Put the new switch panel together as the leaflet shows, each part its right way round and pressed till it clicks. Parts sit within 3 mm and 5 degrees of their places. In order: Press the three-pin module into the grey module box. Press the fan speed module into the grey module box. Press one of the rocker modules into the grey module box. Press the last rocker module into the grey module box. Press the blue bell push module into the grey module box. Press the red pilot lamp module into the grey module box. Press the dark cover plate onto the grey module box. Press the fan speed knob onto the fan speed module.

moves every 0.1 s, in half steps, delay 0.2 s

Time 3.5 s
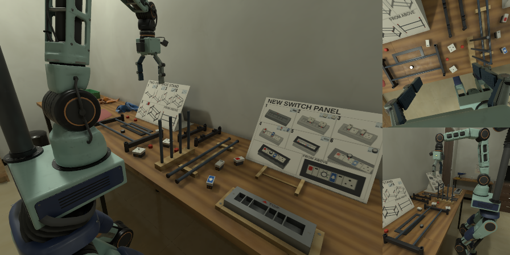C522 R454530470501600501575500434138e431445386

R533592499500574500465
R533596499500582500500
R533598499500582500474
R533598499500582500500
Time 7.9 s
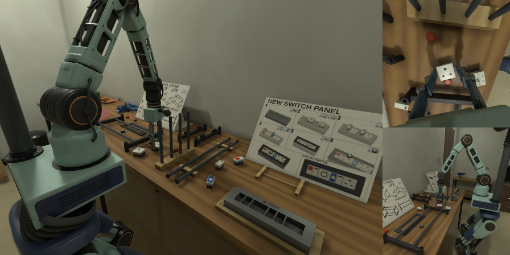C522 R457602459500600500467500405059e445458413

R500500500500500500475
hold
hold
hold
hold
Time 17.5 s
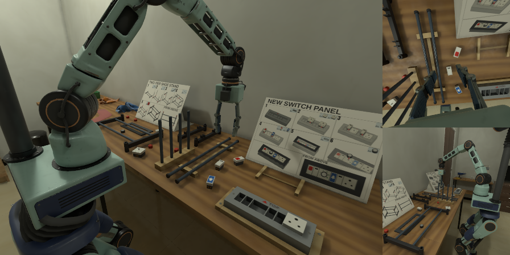C522 R534571438500600500586500448061e474462385

R451490615500492500500
R450492611502494499500
R445492610502494499500
R440494608500494500500
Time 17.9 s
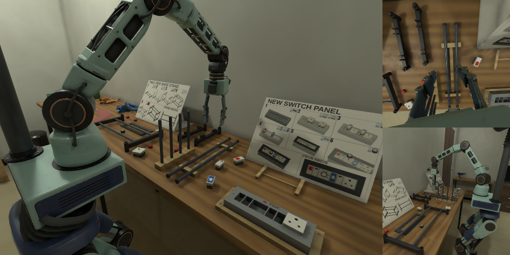C522 R524569460500600499588499452064e473465397

R427496599501494502500e490518546
R414496581502492501500
R400500544502492499500
R386504508502494499500
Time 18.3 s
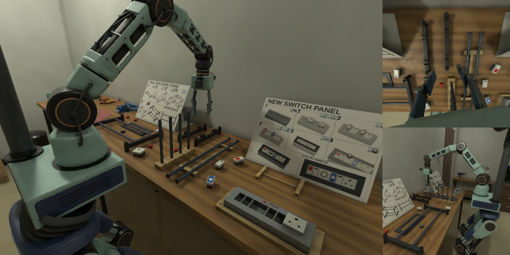C522 R506568483500600500591500457064e471468408

R384508471502494499500
R390510447500494500503
R397510435501494502500
R401510427499494502500
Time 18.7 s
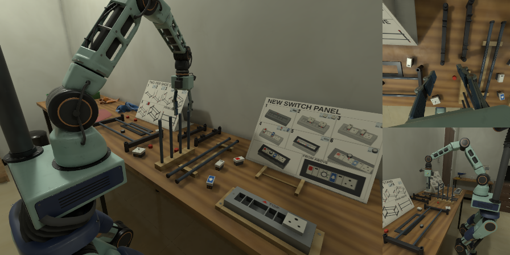C522 R484570478501600500592499461065e459459404

R404512422499494502500
R404512422499494502500
R406512420498494501500
R407514424498494501500
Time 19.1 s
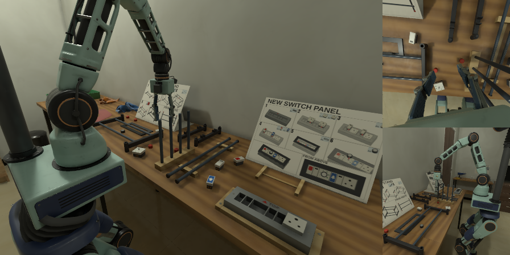C522 R462573462500600501594500466067e445449393

R412524429
R423534438
R449542458
R476542482
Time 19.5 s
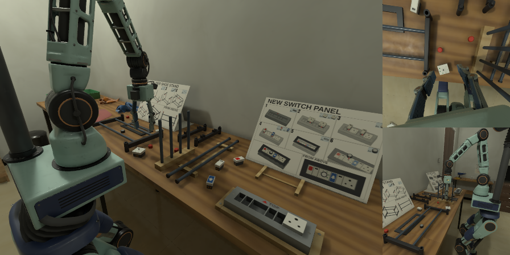C522 R441579445501600500595499468067e432445384

R495528495
hold
hold
hold
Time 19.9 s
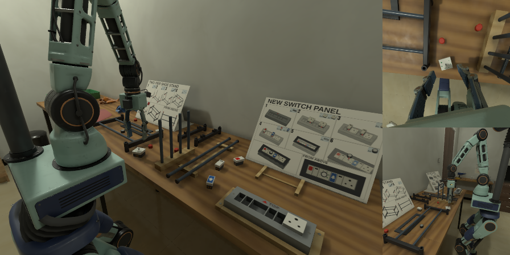C522 R439584443500600500595500468067e434446387

R500500500
hold
R501510502500498500492
R502528506
R502540506
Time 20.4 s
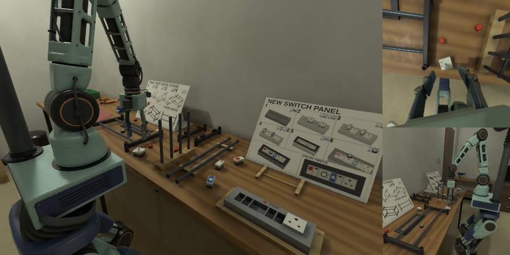C522 R439585443500600500595500469067e435446388

R501542504
R500542500502500499500
R500542500e524518535
R500540500
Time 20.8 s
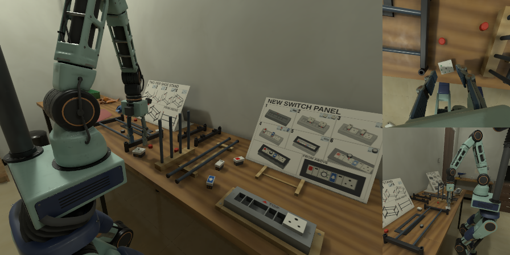C522 R439594444500600500595500469059e441450396

R502534499
R500522500
R500510500
hold
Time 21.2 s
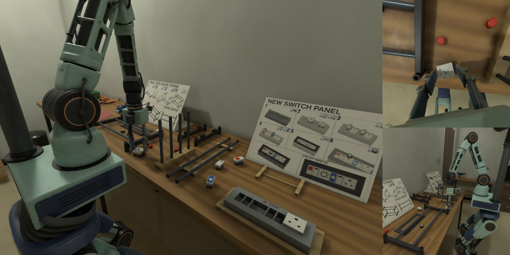C522 R439601444500600500595500469059e444453403

hold
R500500500500500500475
hold
hold
hold
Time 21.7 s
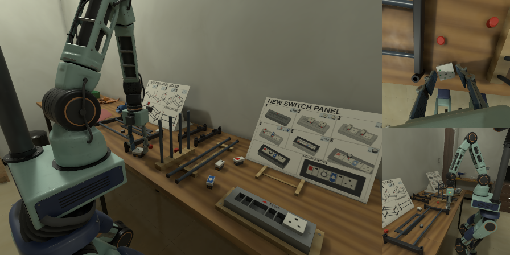C522 R439602444500600500595500469051e444453404

hold
hold
hold
Re514502496
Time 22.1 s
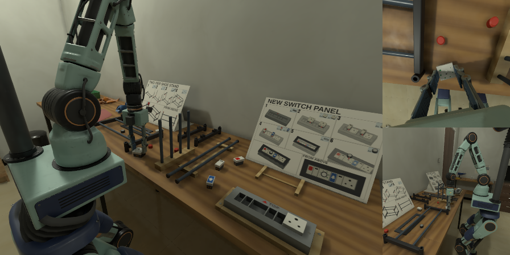C522 R439602444500600500595500469045e444453404

Re529506494
Re537508492
Re539510491
R500500500e541512491
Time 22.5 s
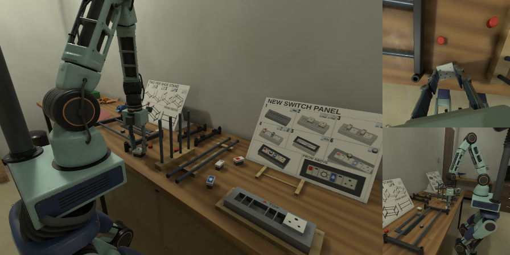C522 R439602444500600500595500469045e449454402

Re545514490
R500488500500500500500e536508480
R500460500e513490457
R500428500e492474432
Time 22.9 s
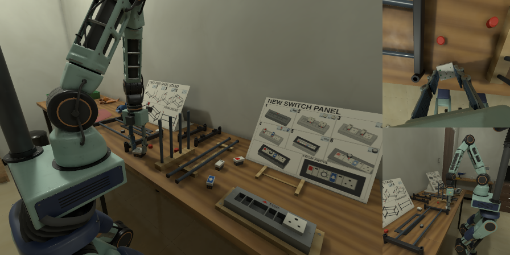C522 R439600445500600501595500469045e458457399

R502400499e468462411
R506392498498496501500e451462410
R512404497499490502500e455472425
R516418500499484502500e467482441
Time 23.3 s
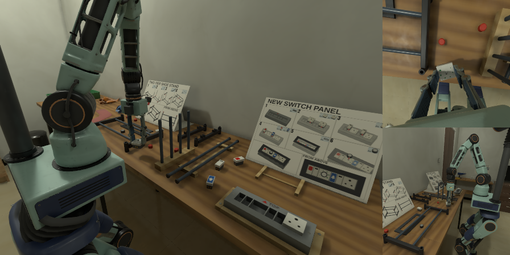C522 R440580444501600501595500470045e451449382

R524420498499476502500e483492445
R532412495498462501500e522506438
R544406492498452501500e563522433
R565412480499444502500e582536428
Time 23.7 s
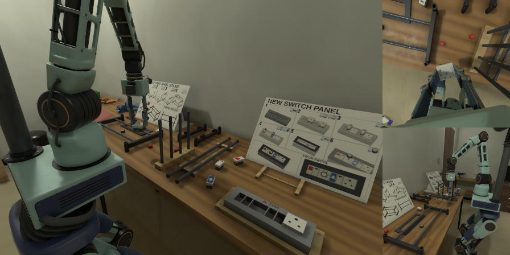C522 R445564444500600501599500484045e449447367

R583424463499440502500
R595444447498438501500
R601462437498436499500
R604476432498436499500
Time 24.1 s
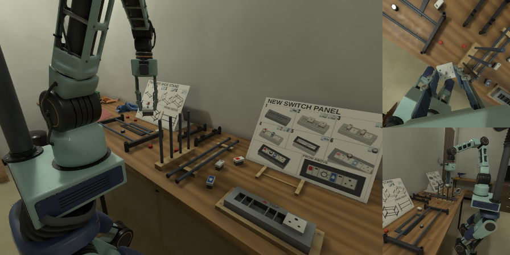C522 R460546438499600502597500526045e467457349

R603486428498438501500
R604494426498436501500
R604498424498436499500
R601504423498438499500
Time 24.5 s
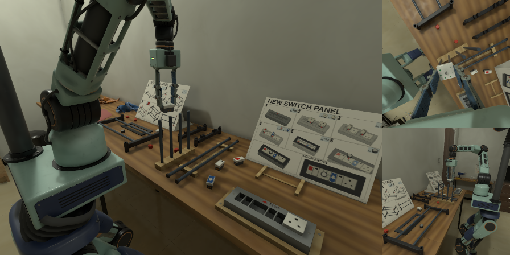C522 R483541423499600501575500567045e479474332

R599510423500438500500
R597518422500438500500e503552451
R594526420498438499500e490534457
R588534420499436498500e485526461
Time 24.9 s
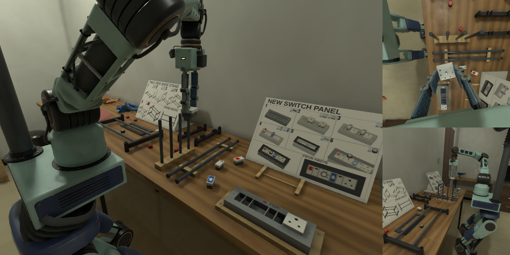C522 R505542405499600502536499593045e483489320

R588542418500436500500e488532462
R583552417500438500500e486530464
R577560417499438498500e492540465
R571566416499436498500e498558463
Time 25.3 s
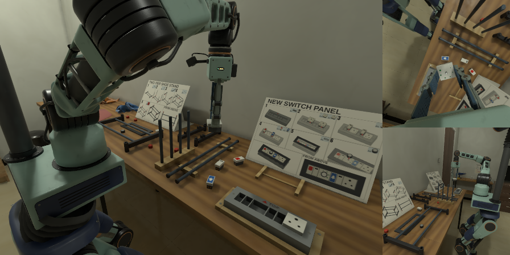C522 R524549387499600501491499600045e481496311

R564570422499438498500e502564468
R545556444499454498500e501548479
R528538465499472498500e498530486
R520528476499480498500e504530493
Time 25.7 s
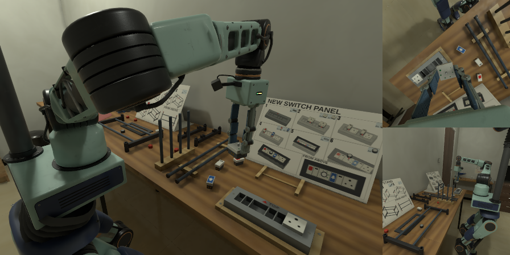C522 R539563369499600501449499586045e481508305

R519526478500480500500e509542494
R519524478500480500500e517574495
R515516486498484499500e533626508
R506510492498494501500e534622518
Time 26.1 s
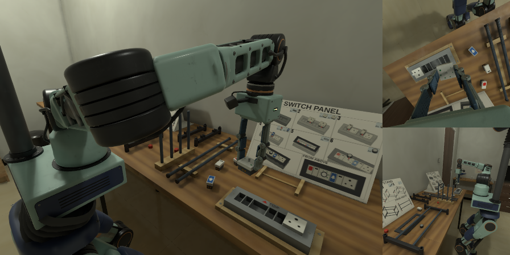C522 R543569363500600501436499577045e482518303

R501506498e518560514
Re506512507
hold
R500500500
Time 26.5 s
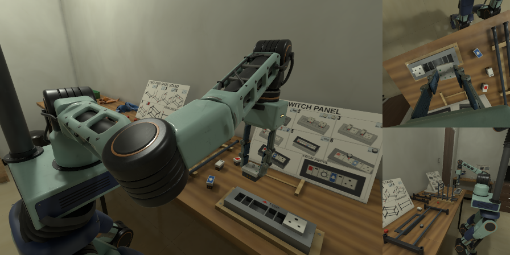C522 R545571362500600500432500574045e487534305

Re503520503
R500502500e504528505
Re504524505
hold
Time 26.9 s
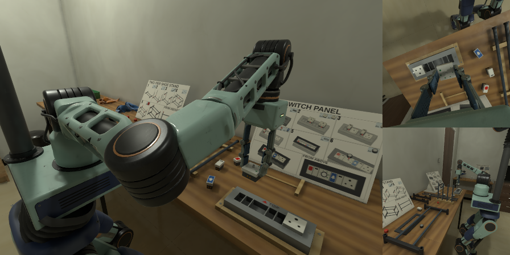C522 R545571362500600500432500574045e487537306

hold
hold
hold
R502502499
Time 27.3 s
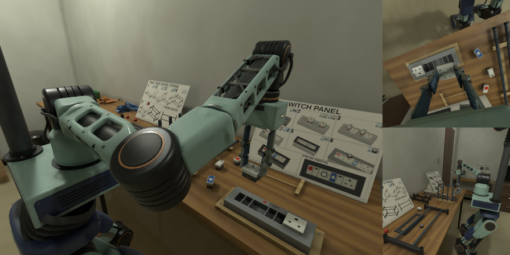C522 R545571362500600500432500574045e487538306

R502502499502500499500
hold
hold
hold
R500502500
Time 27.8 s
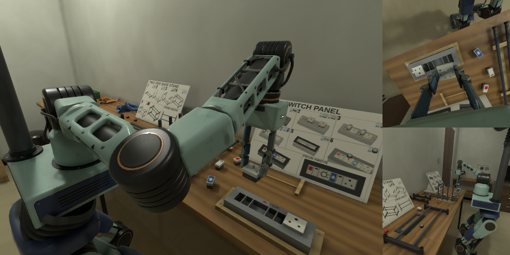C522 R545571362500600501432499574045e487538306

hold
R499502498
hold
hold
hold
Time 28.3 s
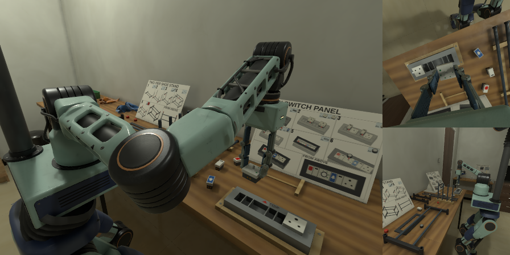C522 R545572361500600501432499574045e487538306

R500502500
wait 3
R499502498500502500500
hold
hold
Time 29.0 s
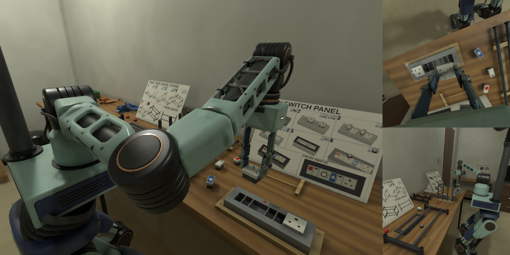C522 R545572361500600501433499574045e487539306

R500500500
hold
hold
R499502498
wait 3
R500500500500524500500e494470491
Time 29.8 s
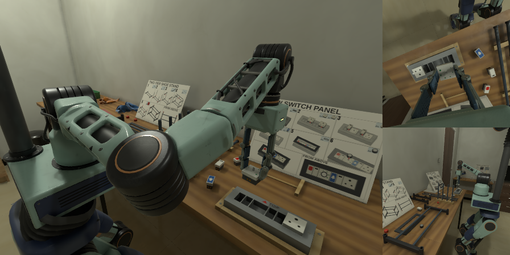C522 R545573361500600501433499574045e487539305

R500500500498554501500
R498500501498580501500
R498502501500596500500
R499500498499606498500e462364481
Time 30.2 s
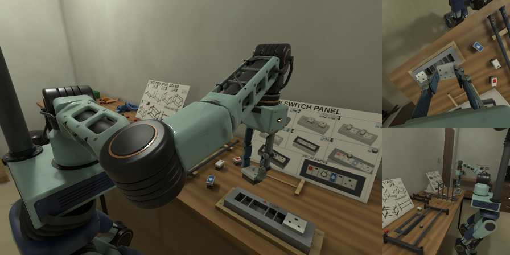C522 R545573361500600500464500593045e486534304

R501500498499608498500
R502496493500614500500
R504500493502612499500
R506500492500608500500e495476504
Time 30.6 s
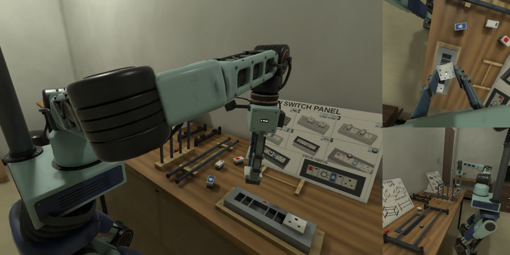C522 R545573361500600500542500591045e480513302

R504498493498608501500e497482505
R506500492498606501500
R508500492498606499500e495478504
R508498492499606498500e495480504
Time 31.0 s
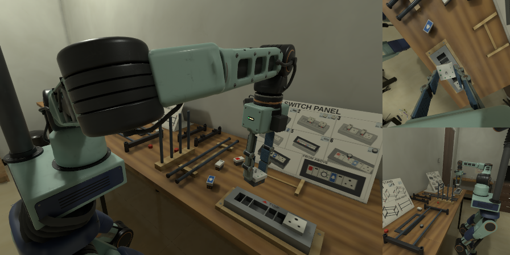C522 R546573359500600500595501531045e479508303

R508500490499608498500e493476504
R506500490500608500500e495478505
R508498492500608500500e496476507
R508502492500608500500e496476509
